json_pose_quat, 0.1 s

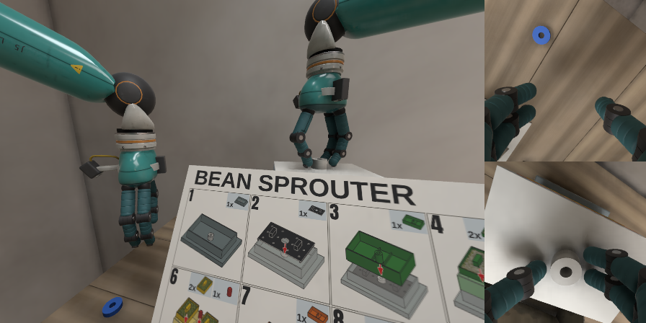R 518 -131 257, 0 -3 -100, 37 -93 2, 33, tips 0 -26 145, 12 24 147, -12 25 147. L 476 201 131, 0 0 -100, 95 31 0, 55, tips 0 37 150, 12 -35 150, -12 -36 151. Base. Camera 201 4 313, 98 5 -20, 5 -100 0
{"right": {"position": [0.518, -0.131, 0.257], "rotation": [0.014, 0.982, 0.187, -0.005], "gripper": 0.033, "thumb": [0.000, -0.026, 0.145], "index": [0.012, 0.024, 0.147], "middle": [-0.012, 0.025, 0.147]}, "left": {"position": [0.476, 0.201, 0.131], "rotation": [0.001, 0.588, 0.809, -0.001], "gripper": 0.055, "thumb": [0.000, 0.037, 0.150], "index": [0.012, -0.035, 0.150], "middle": [-0.012, -0.036, 0.151]}, "base": [0.000, 0.000, 0.000]}

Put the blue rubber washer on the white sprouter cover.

{"right": {"thumb": [0.000, -0.025, 0.145], "index": [0.012, 0.025, 0.146]}, "left": {"gripper": 0.124, "thumb": [0.000, 0.073, 0.146], "index": [0.012, -0.070, 0.147], "middle": [-0.012, -0.074, 0.147]}}
